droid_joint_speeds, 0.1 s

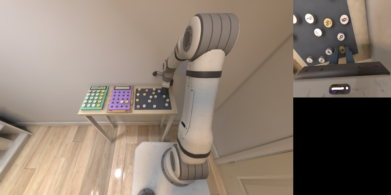R joints -4 27 114 0 39 -75, 537 33 27, 1 0 -100, 98 -19 1, 19. Torso joints 404. Camera -1 153 628, 61 2 -79, 3 -100 0

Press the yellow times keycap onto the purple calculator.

[-0.22, -0.20, -0.04, -0.01, 0.26, 0.31, 0.92, 0.000]
